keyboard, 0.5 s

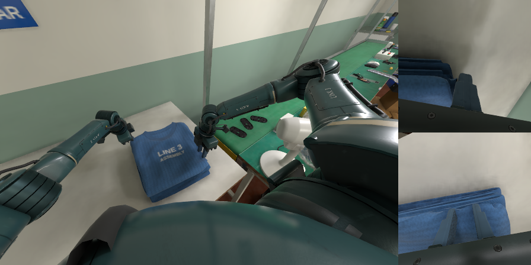R 13 502 357, -13 99 -6, 50 1 -86, 28. L -349 516 454, -5 93 35, -50 -33 80, 0. Base. Head -30 46. Camera 582, 0 72 69, 100 0 0

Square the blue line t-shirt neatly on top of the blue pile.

R> a1 f3 x1 L> d3 f1 s5
